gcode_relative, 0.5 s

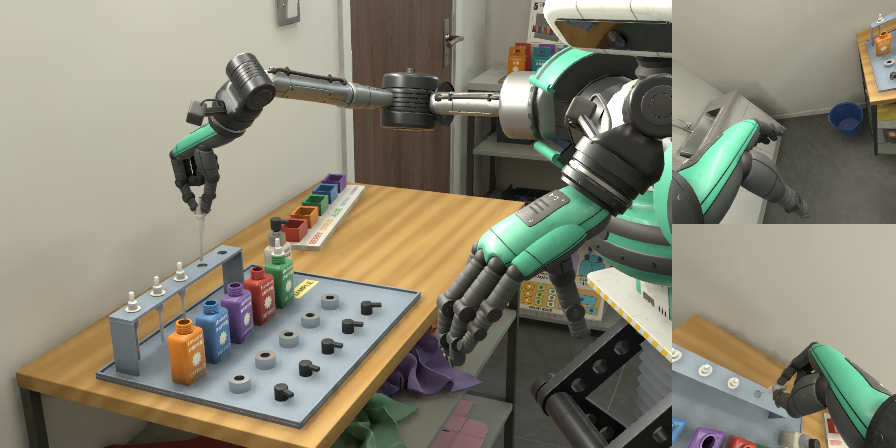R 638 -294 199, 0 0 -100, 76 -65 0, 1, tips 15 34 124, 16 56 125, 7 44 68, -10 40 60, -21 40 54. L 370 364 275, 0 0 -100, -100 0 0, 96, tips 15 12 123, 21 -106 124, 4 -106 125, -13 -107 122, -28 -104 102. Base. Camera 623 1029 636, -14 -93 -34, -99 16 -3

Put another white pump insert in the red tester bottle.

T1 G91 G1 X-69.9 Y30.0 Z10.5 A0.2 B-0.1 C0.0 S0.0
T1 M100 (middle) 0.1 1.2 -3.0
T1 M100 (ring) 0.2 1.3 -2.3
T1 M100 (little) -1.0 0.9 -2.5
